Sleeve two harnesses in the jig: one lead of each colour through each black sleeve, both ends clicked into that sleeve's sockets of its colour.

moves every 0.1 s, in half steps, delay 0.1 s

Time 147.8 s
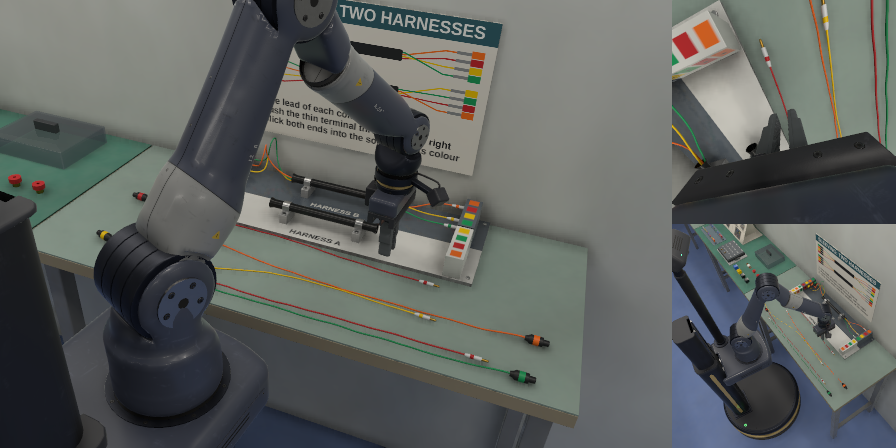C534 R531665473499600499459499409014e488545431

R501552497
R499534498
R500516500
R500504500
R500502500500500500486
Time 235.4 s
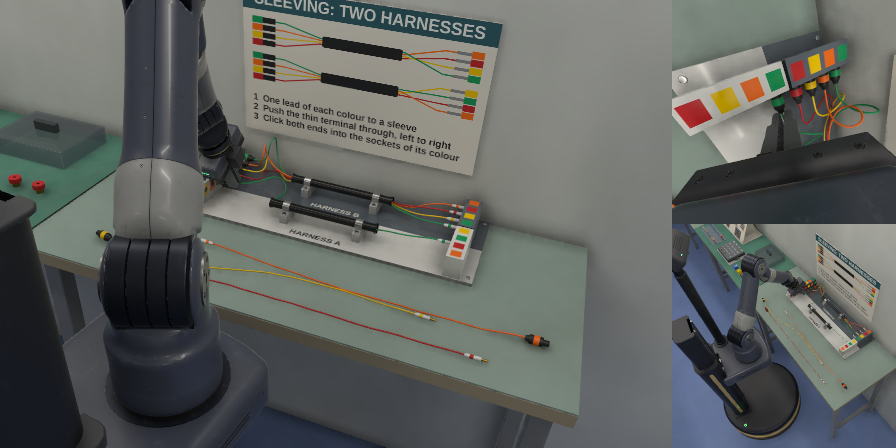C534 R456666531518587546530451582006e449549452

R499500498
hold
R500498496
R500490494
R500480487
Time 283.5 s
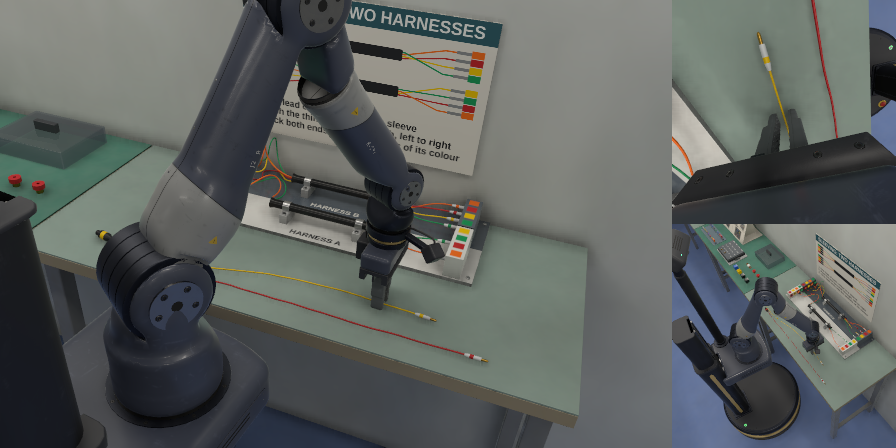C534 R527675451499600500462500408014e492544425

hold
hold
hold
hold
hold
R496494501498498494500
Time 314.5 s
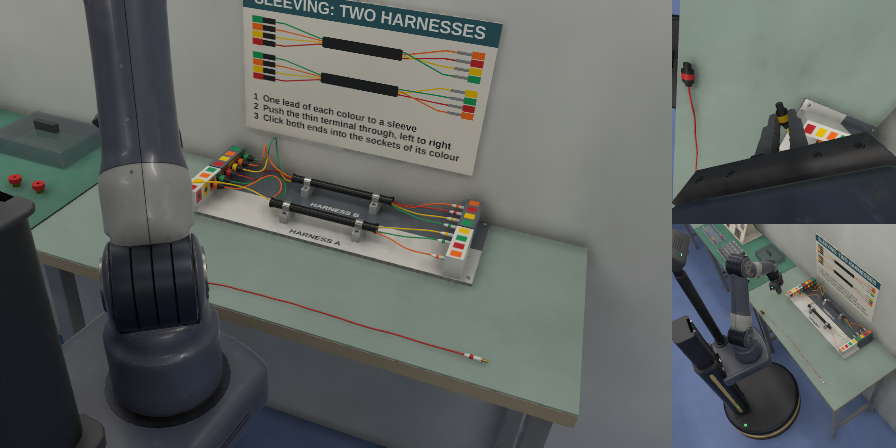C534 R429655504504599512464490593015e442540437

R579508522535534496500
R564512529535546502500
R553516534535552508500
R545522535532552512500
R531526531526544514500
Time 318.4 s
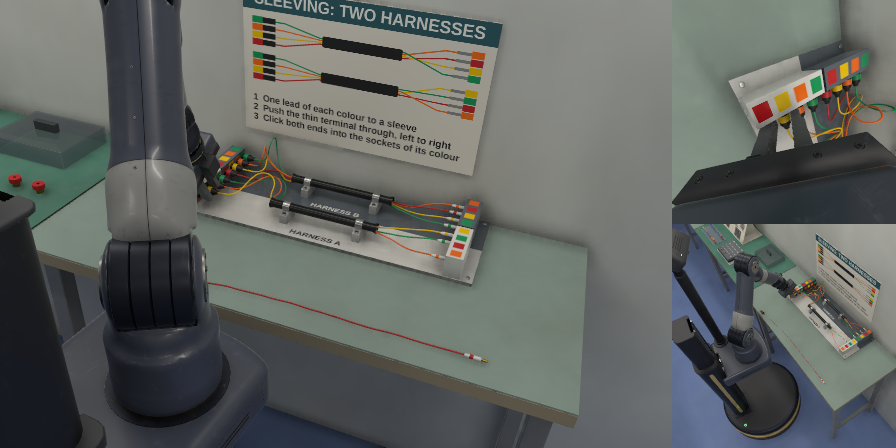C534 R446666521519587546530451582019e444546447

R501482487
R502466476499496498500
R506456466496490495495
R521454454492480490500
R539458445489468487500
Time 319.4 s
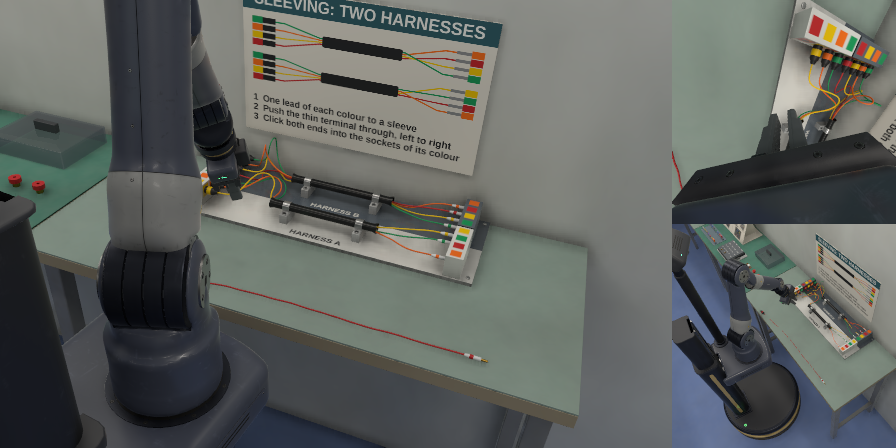C534 R464654498515592538473467591014e453534423

R574506436480438480500
R576506433482436479500
R575508432480434480500
R577508431480434482500
R577508433481432484500
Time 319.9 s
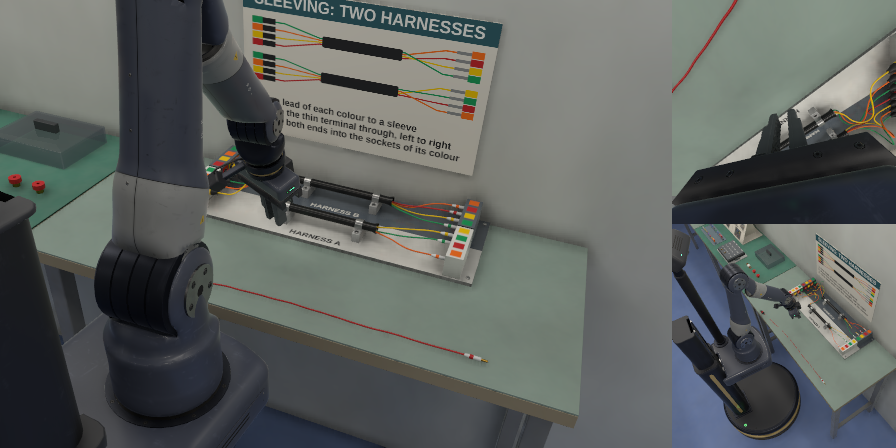C534 R484655480511595528422490562014e459532415

R579508432481430484500
R580508430482430485500
R579508430481432488500
R577508431481430488500
R577508433483430489500
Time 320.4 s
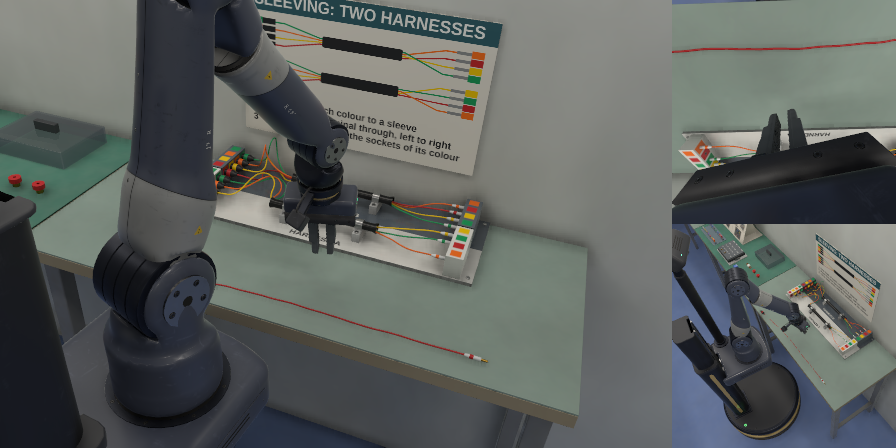C534 R505657462506598519400506502014e466532412

R579508432484430491500
R579508432483430494500
R580510430483428494500
R577512431483428496500
R574514434485430499500
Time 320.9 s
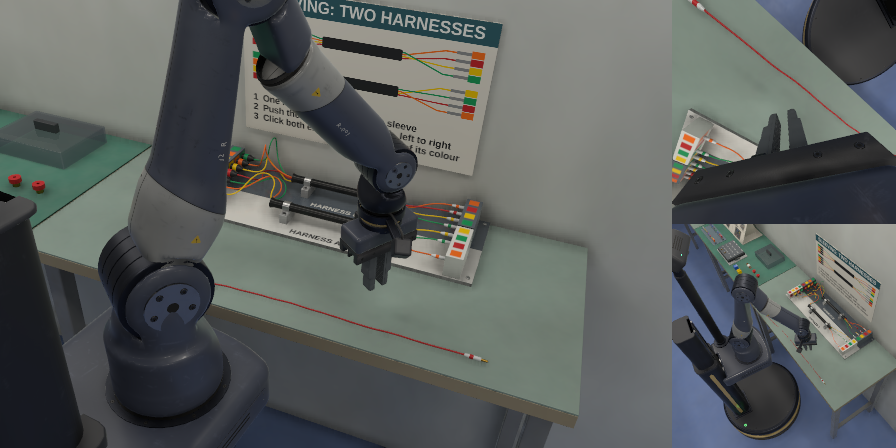C534 R525660443502600509421507440014e477535411

R569516440487438500500
R561516447489446500500
R545512460491458499500
R531508474496472500500
R516504486497486499500
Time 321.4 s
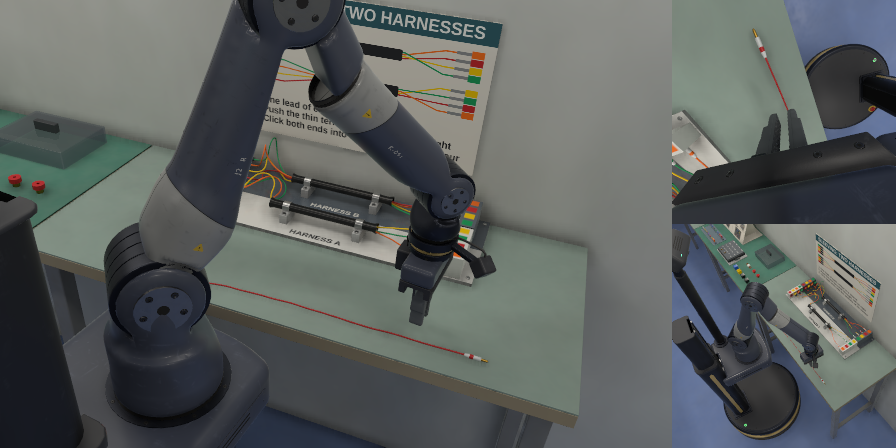C534 R541663430499600501459500409014e490539411

hold
hold
hold
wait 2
R499500503
hold
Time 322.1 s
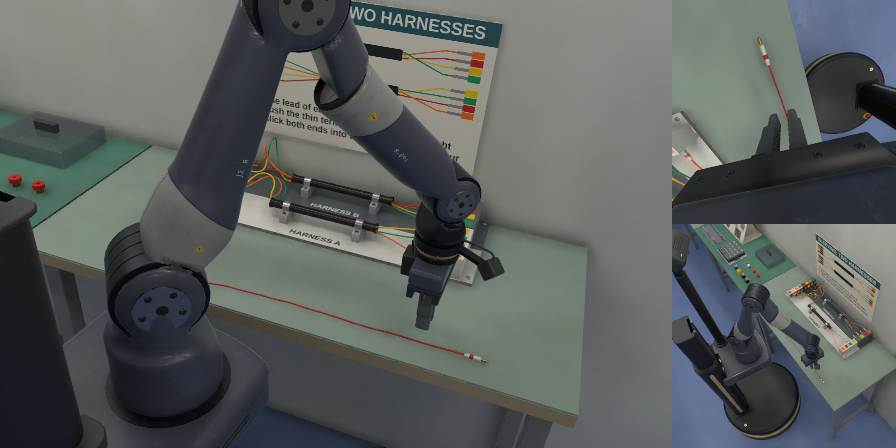C534 R542664429499600500462500407014e491540410

R500500500
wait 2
R502514499500498500500
R504532499500496500500
R505544496
R505546496500498500500
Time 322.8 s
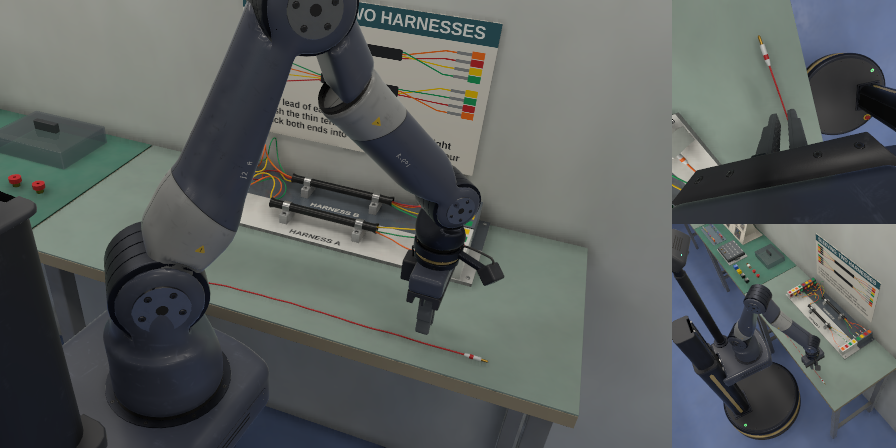C534 R543667429499600500464499407014e494542411

R504536499
R502520499
hold
R498502501500500500486
hold
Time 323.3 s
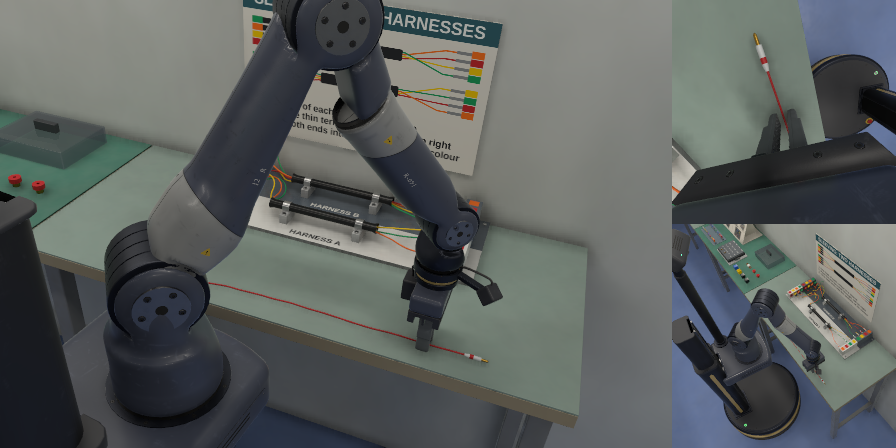C534 R543675428499600500464499407013e500545413

hold
R499502498
hold
hold
R500494500498496494500
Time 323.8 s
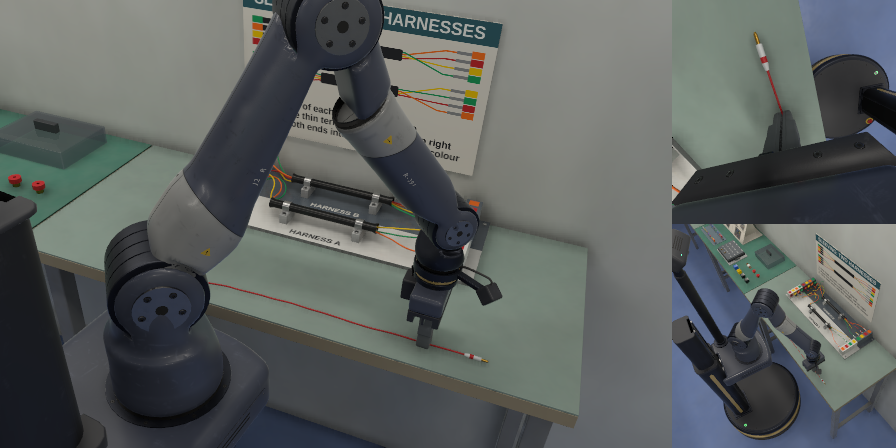C534 R543675429499600500464499407001e500545413

R503486501498492488500
R511476502497484480500
R521472499495476476500
R523466494496462472500
R519466487497452474500
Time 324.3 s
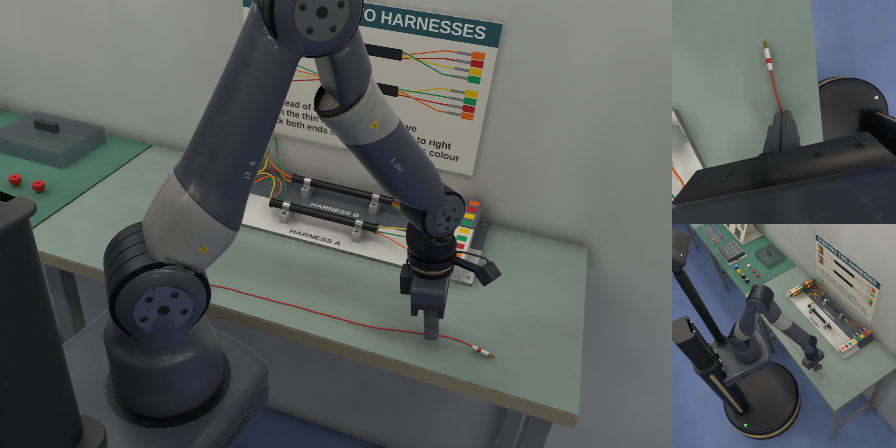C534 R547670429515599498479501402001e495542413

R504470482496448478500
R482478481496448484500
R452482490497452493500
R442488500497468497500
R467496504497486499500
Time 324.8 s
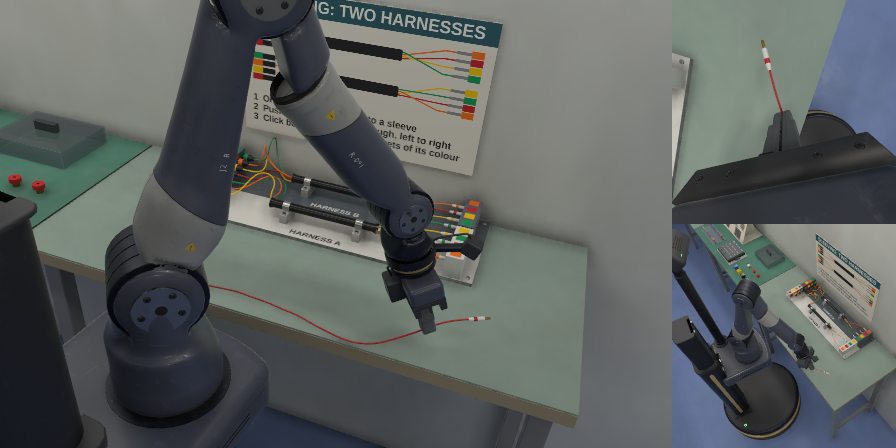C534 R542663425529596507525499403001e483536407

R490500502
hold
hold
hold
hold
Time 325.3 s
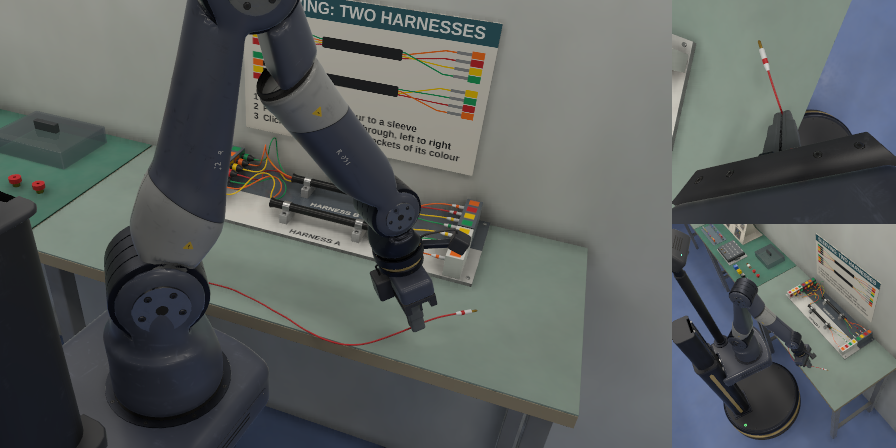C534 R539663426529596507529498404001e480535406

hold
R487500505501502502500
R471502509
R450502514501504504500
R431500521500504504500
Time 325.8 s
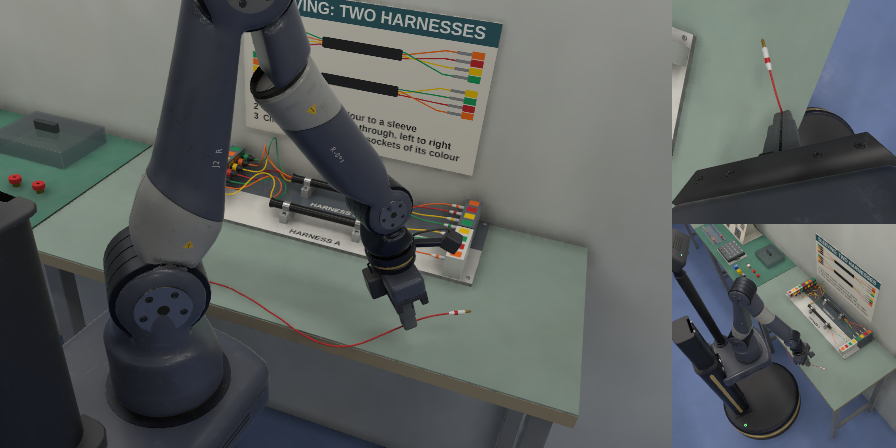C534 R535663427528596507527499404001e479534407

R406500529500502504500
R387500534501500504500
R377500542501498504500
R377500548501494502500
R378500556501488502500
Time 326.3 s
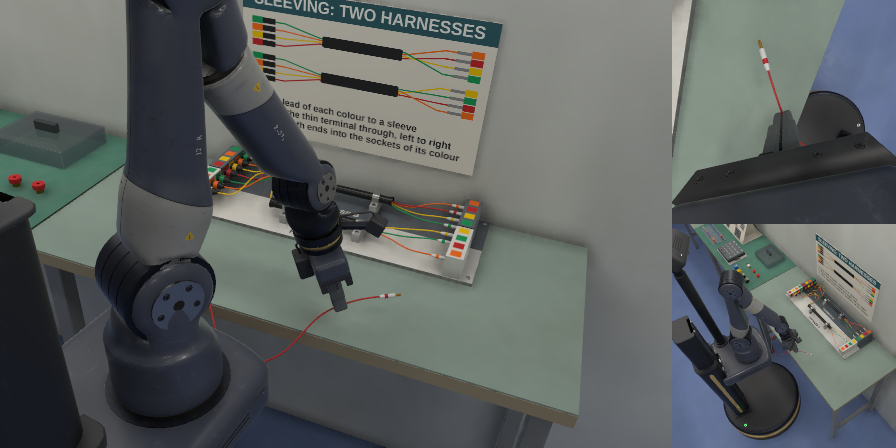C534 R507663436525597506527499404001e465531406

R381498565501486504500
R389496573501484504500
R391492581501482504500
R394486587503484501500
R399478589504490499500
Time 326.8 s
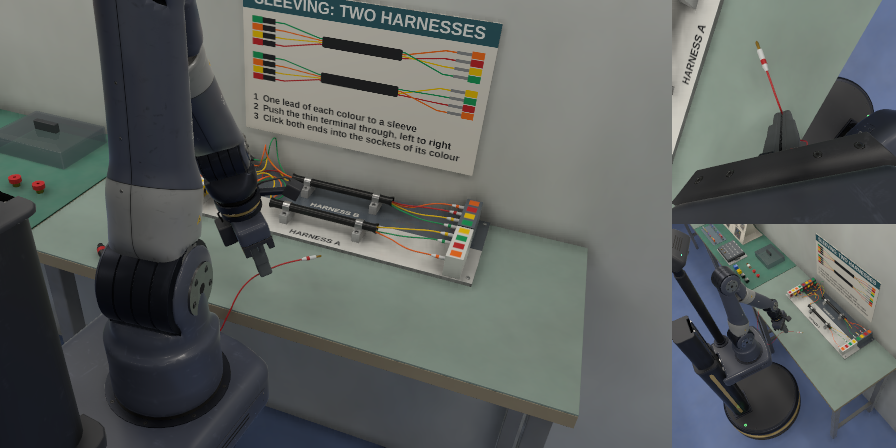C534 R477661454525596509540499408001e456531407

R409472594504496499500
R423470597504502499500
R441476605503510501500
R457484614502518506500
R477498615500526513500
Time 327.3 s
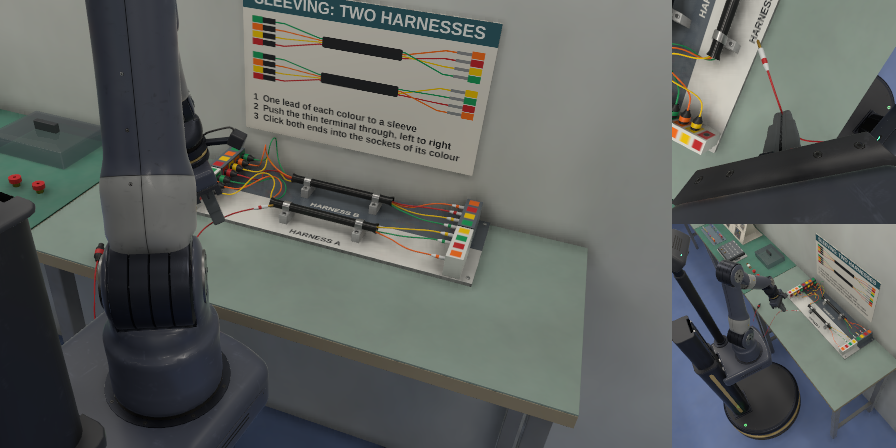C534 R456655481527596511537500407001e449533419

R488510616498530518500
R492518605495528521500
R489520585495526521500
R487520558497522520500
R488516536498516518500
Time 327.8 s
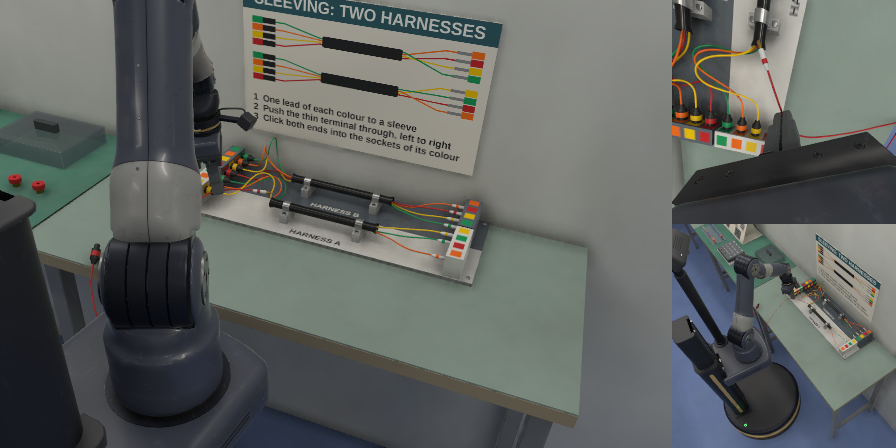C534 R452658509513599502512500401001e449543442

R488512515498508511500
R489508500498504507500
R494504496501500504500
hold
R501498497501500502500
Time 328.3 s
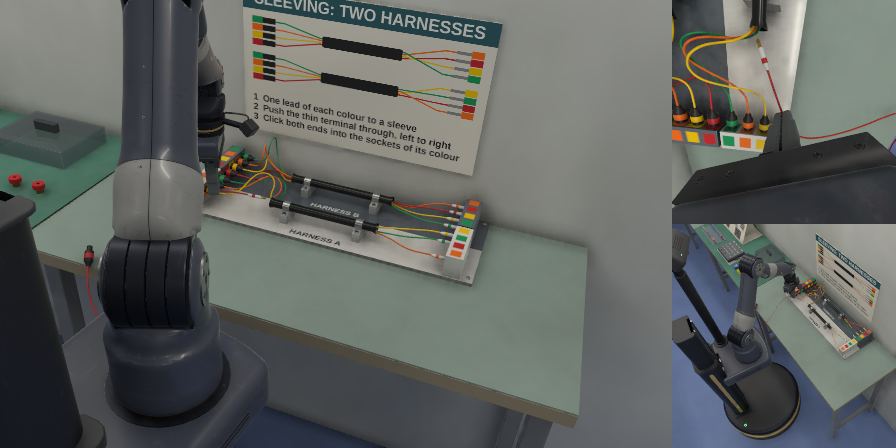C534 R449661512505600500507500400001e450546448

hold
hold
hold
hold
R503498497
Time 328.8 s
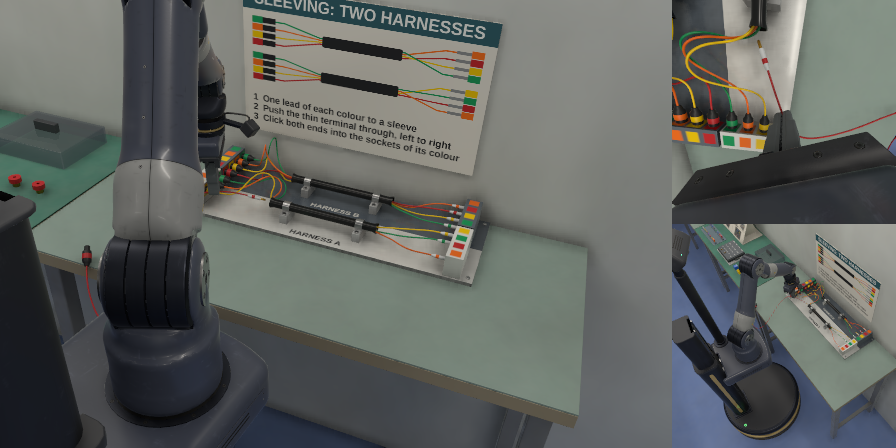C534 R449661512504600500506500400001e450546448

hold
hold
R501498497
hold
hold
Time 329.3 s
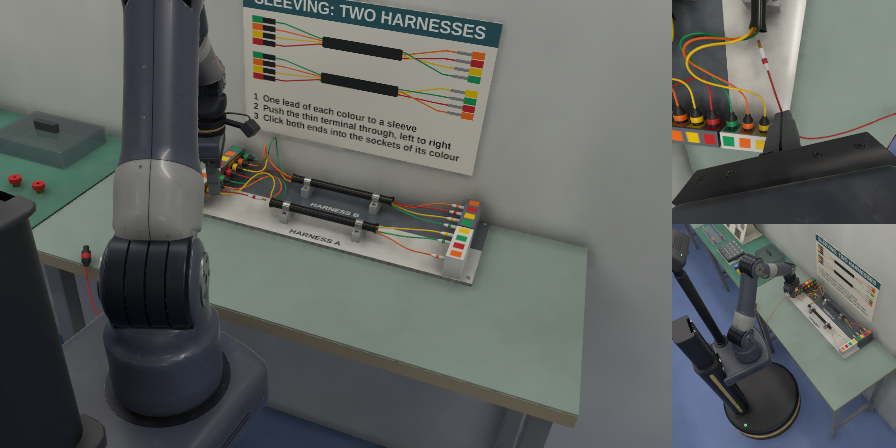C534 R449661511504600500506500400001e450546448

R493490498500498496500
R481478501501496491500
R467458504503494486500
R456440508504492482500
R441420513505490474500
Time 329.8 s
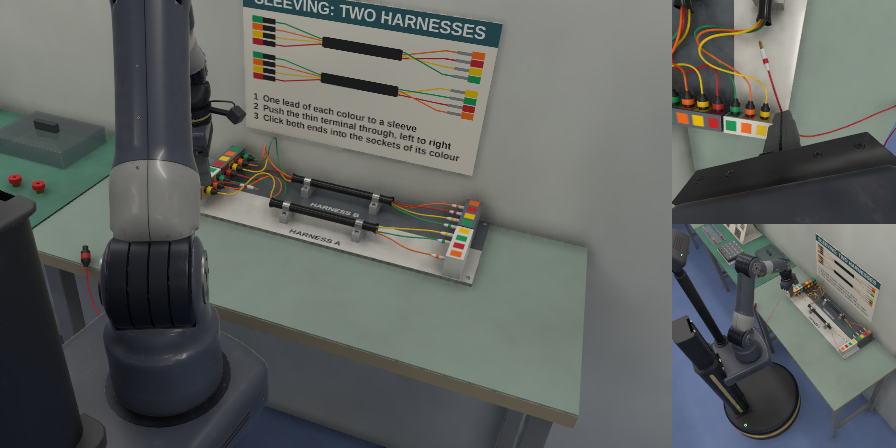C534 R444654512512599502510501401001e447545445

R432406517507486472500
R427394521506486470500
R427392523506486470500
R428390525506486470500
R436390524505486473500
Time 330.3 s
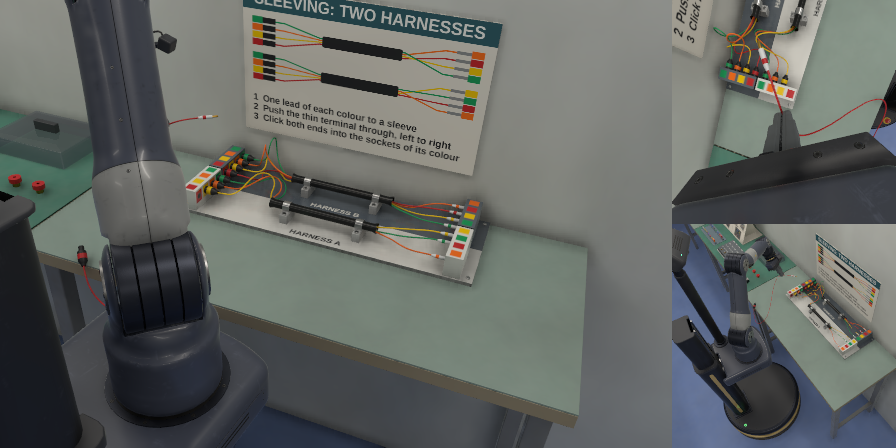C534 R425627518538592511523502403001e436543439

R447384524505486474500
R461380521506484476500
R475374520506482481500
R490368519507482485500
R502366516506480487500
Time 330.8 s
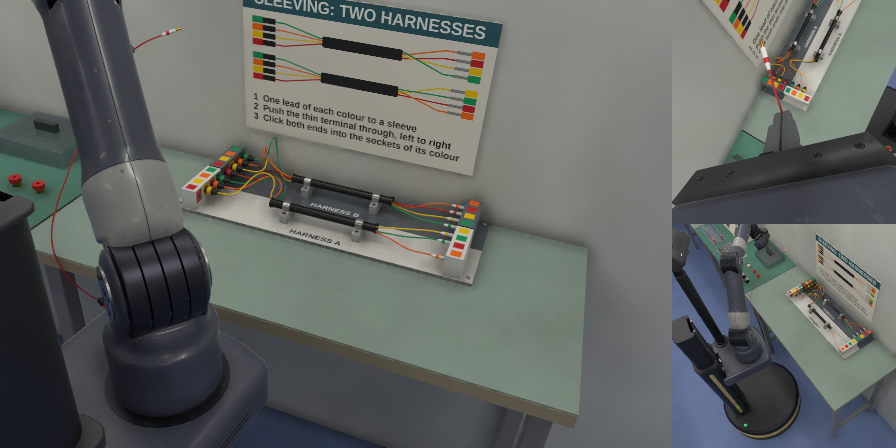C534 R413594524554581523538501407001e427545439

R507366514506480487500
R512366515506482487500
R517374511506484487500
R532400501505490490500
R552416489503498490500
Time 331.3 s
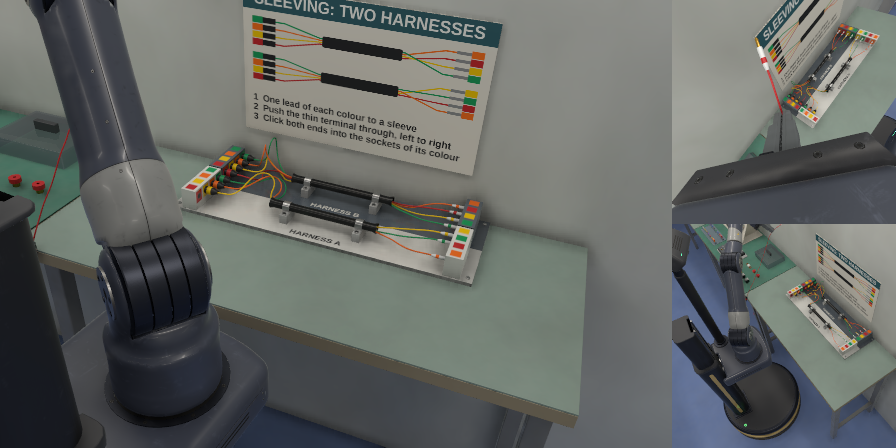C534 R415560528557574536552501415001e425546440

R574446477502508493500
R590476467501516497500
R610498451500526500500
R616514444498530501500
R621524440499532498500
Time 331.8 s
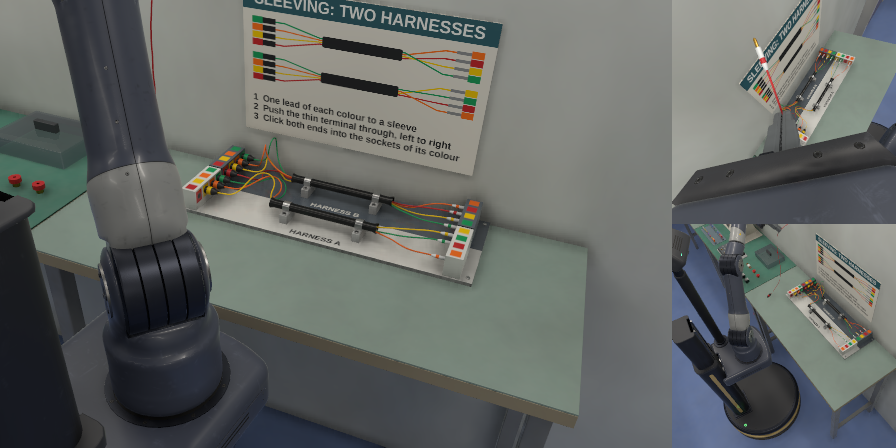C534 R438551519564571528540500408001e434540433

R618530439499530498500
R607540437500526500500
R598552436501524502500
R589564430501522504500
R582576429500520504500
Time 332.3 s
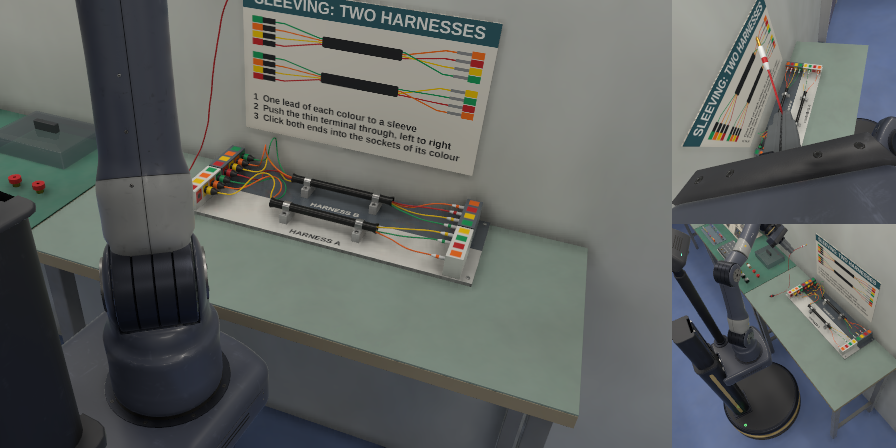C534 R468563503569571511515500401001e447533417

R577584426500518504500
R572586429500516506500
R571588427500514506500
R570588429498514505500
R570590431498516507500
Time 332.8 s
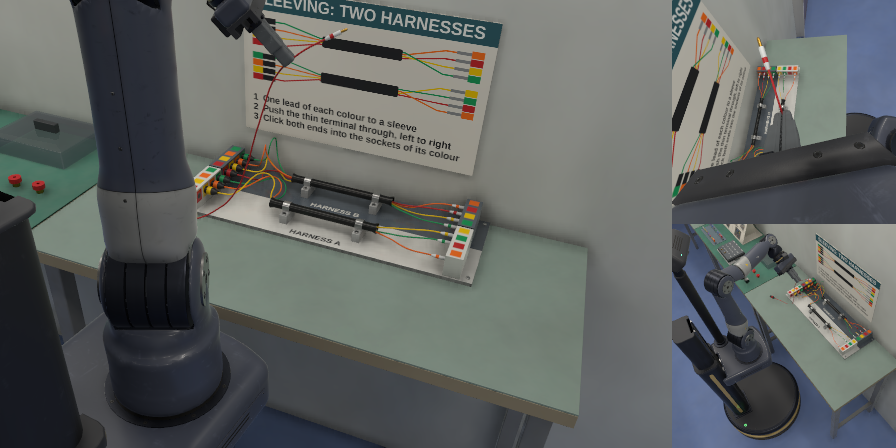C534 R488586483567575500500501400001e453530400

R573592432501516508500
R571594437502514510500
R570598446501512515500
R571602455503510520500
R570606463505510524500
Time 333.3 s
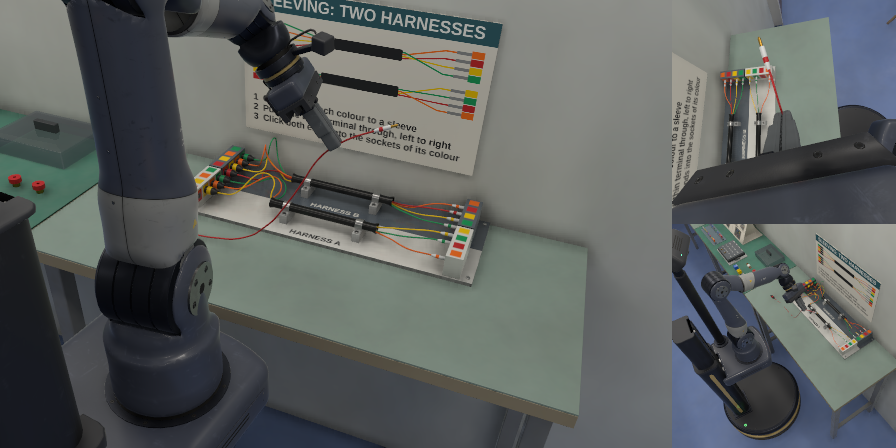C534 R508613466557582492486500401001e453530396

R569610468506510528500
R569610472507508530500
R569610474507508530500
R567604475506508528500
R560590478504508522500
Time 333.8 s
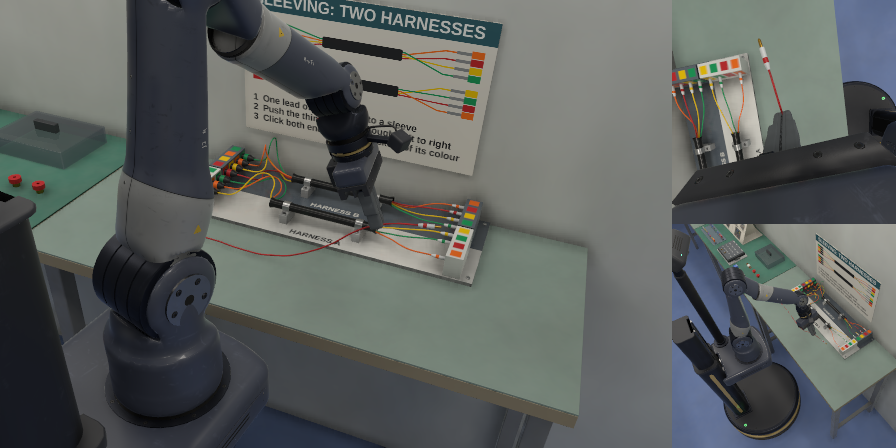C534 R526643457532594493477501403001e464532410

R547570483503506518500
R532550488502504512500
R519530493500502506500
R509514497501500504500
R504504499
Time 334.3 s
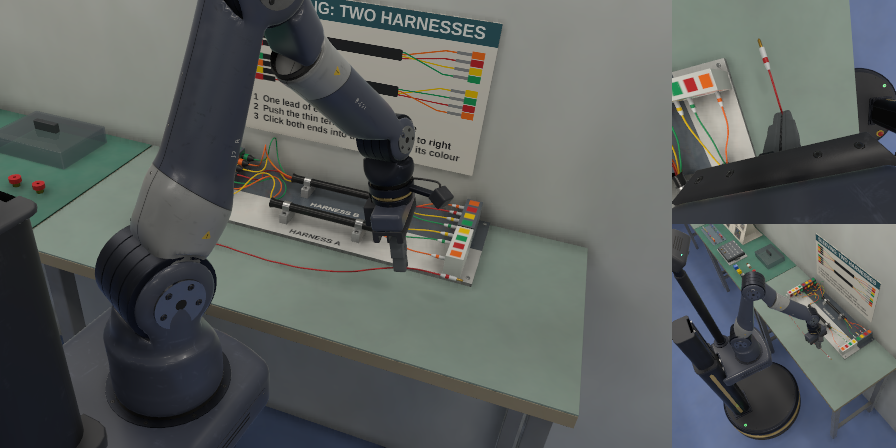C534 R535658454519598493472499404001e480538420

hold
hold
hold
hold
R498500501
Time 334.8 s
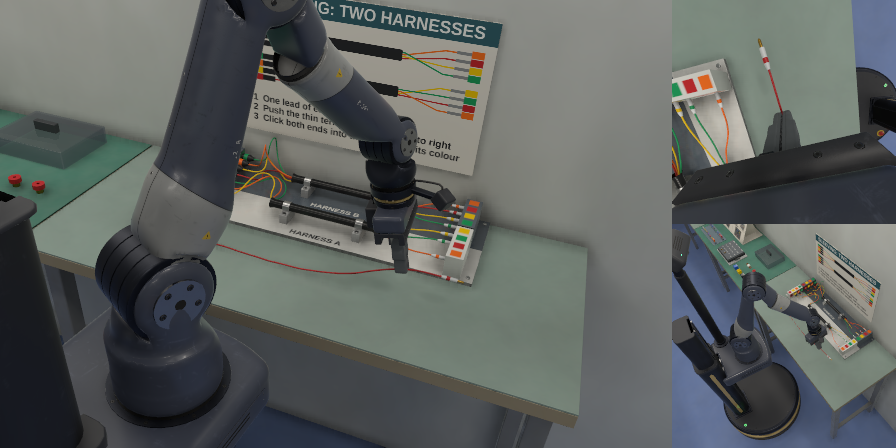C534 R535658454519598494472500404001e481538420

hold
hold
hold
R489498506499496498500
R478500515499492498500
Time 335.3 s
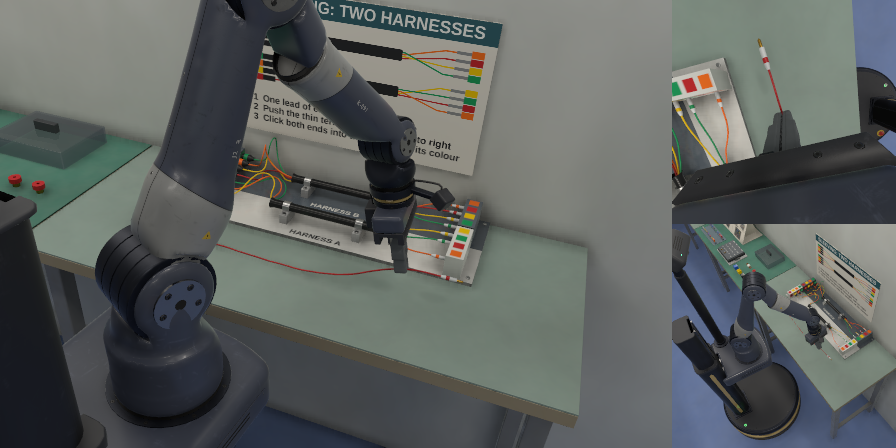C534 R535659454519598494473500404001e481538420

R461500527501484497500
R447500541500476496500
R429498561500468494500
R418498573501462491500
R414498583503458490500
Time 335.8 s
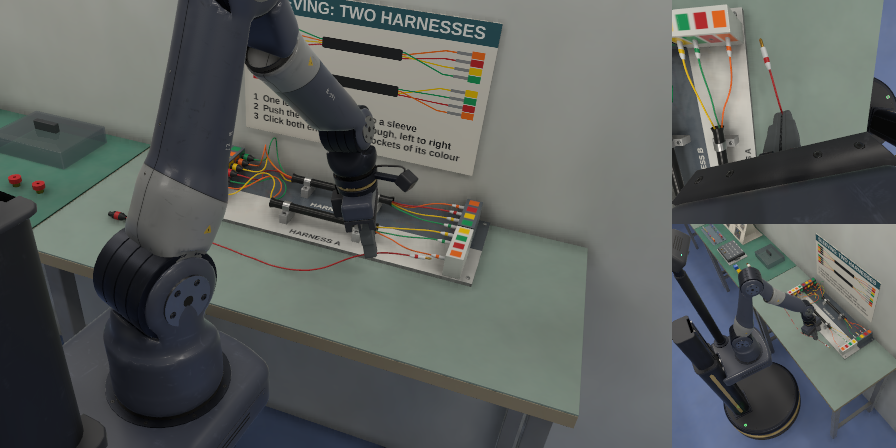C534 R521658466525597498494500400001e474537423

R411498593501454491500
R415498600501456491500
R418496601504458492500
R416496602504466494500
R412496597503478497500
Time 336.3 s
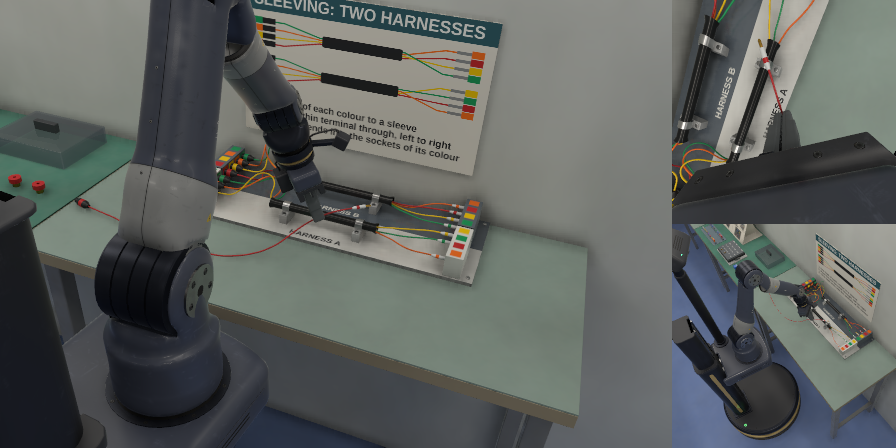C534 R498658491532594511534500406001e464538431

R408496581501494502500
R402498564499508509500
R393500551499520515500
R389502535497528520500
R396506518494530524500
